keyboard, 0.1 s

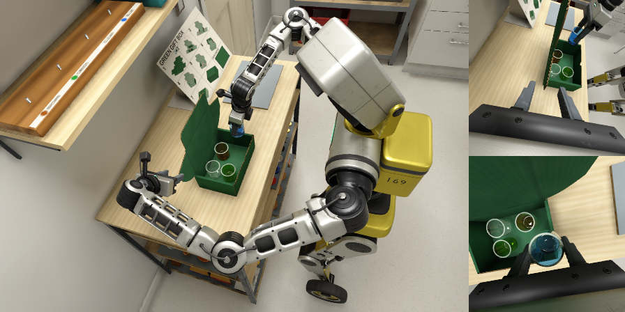R -105 897 751, -22 97 8, 33 0 94, 56. L -302 811 498, 23 71 67, 95 0 -33, 45. Base. Camera 1892, -11 82 56, 99 13 0

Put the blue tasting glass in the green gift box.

R> a4 f2 s16 x7
